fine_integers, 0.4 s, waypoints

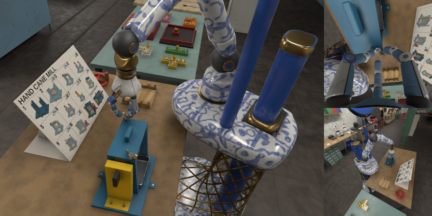R 216 401 235, -1 -1 -100, 96 -28 0, 26, tips 0 -17 146, 25 10 149, -17 10 146. Base. Camera -218 883 807, 40 -65 -65, -81 -58 8
21626,40100,23519,25060,18880,-174,2618,0,-1742,14560,2458,951,14942,-1695,961,14644,0,0,0

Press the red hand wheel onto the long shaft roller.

27647,36733,26433,25319,18828,444,6735,0,-4360,14691,3886,2173,14664,-3801,2229,14643,0,0,0
